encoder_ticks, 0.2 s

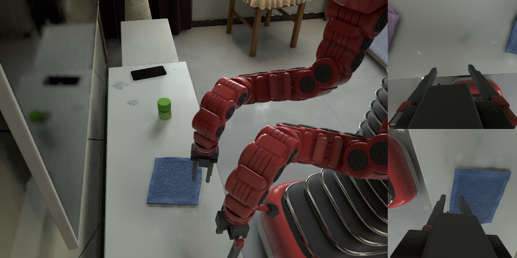R joints -30 6 31 26 62 -37 -35, 527 -89 51, 7 -1 -100, 97 -23 7, 34. L joints 9 8 -31 31 -74 -40 -40, 521 188 118, 14 1 -99, 3 -100 0, 80. Torso joints 369. Camera 677 596 914, -13 -72 -68, -99 17 1
1704,2117,2395,2342,2755,1624,1652,34,2146,2136,1697,2400,1208,1598,1587,80,369

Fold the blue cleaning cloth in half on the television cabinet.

1670,2107,2392,2329,2726,1641,1636,34,2146,2136,1697,2400,1208,1598,1587,80,369
